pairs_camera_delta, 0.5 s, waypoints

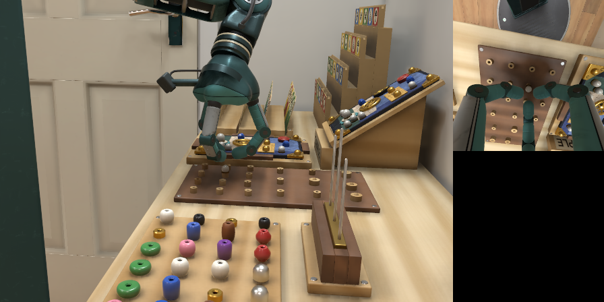R -1 13 761, -2 96 27, 44 -23 87, 19, tips 0 -18 136, 15 9 137, -15 9 136. Base. Camera 248, 2 -96 -27

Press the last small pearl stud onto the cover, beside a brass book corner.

position x=+0 y=+19 z=+5 grip=+1 thumb thumb_x=+0 thumb_y=+0 thumb_z=+0 index index_x=+0 index_y=+1 index_z=+0 middle middle_x=-1 middle_y=+0 middle_z=+0 | base forward=+0 left=+0 turn_left=+0.0
